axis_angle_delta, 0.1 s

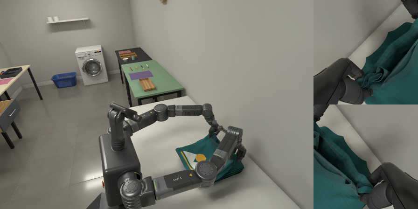R 674 -101 937, -29 -6 -95, 93 21 -30, 4, tips 15 34 125, 22 52 126, 4 52 127, -13 48 122, -28 49 109. L 673 110 940, -29 6 -95, -94 19 30, 3, tips 15 -34 125, 22 -52 126, 5 -52 126, -13 -48 121, -28 -49 109. Base. Camera 18 -742 1817, 26 83 -50, 94 -34 -7

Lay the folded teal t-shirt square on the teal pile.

right position: 1.2 -0.1 -1.1; rotation: 0.17 -0.98 0.03 0.9; gripper: 0.0; thumb: 0.4 3.4 -1.6; index: -0.3 -2.0 -0.9; middle: 0.1 -1.2 -0.7; ring: 0.0 0.0 0.0; little: 0.0 0.1 0.0
left position: 1.2 0.0 -1.1; rotation: 0.06 -1.00 0.01 0.8; gripper: 0.0; thumb: 0.3 -3.5 -1.6; index: -0.4 2.1 -1.0; middle: 0.0 1.0 -0.5; ring: 0.0 0.0 0.0; little: 0.0 -0.1 0.0
base: 0.0 0.0 0.0
